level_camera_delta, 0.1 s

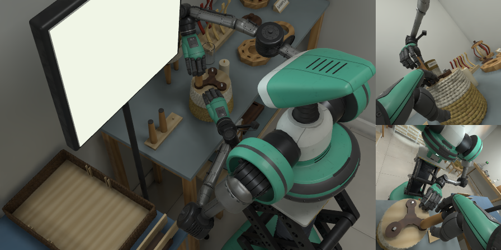R -13 1264 1277, 0 100 -1, 32 -1 -95, 36, tips 15 21 125, 21 72 126, 4 73 125, -13 73 121, -28 75 109. L 54 1392 1205, -17 65 74, 23 76 -61, 78, tips 15 0 124, 21 -93 125, 4 -94 125, -13 -94 121, -28 -95 107. Base. Camera 1506, -3 78 62, 100 4 0

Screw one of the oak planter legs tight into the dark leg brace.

R500500502501500500501i500500500m500500500l500500500 L499506500498500499485t500500501i500501500m500513499r500500500 B500500500
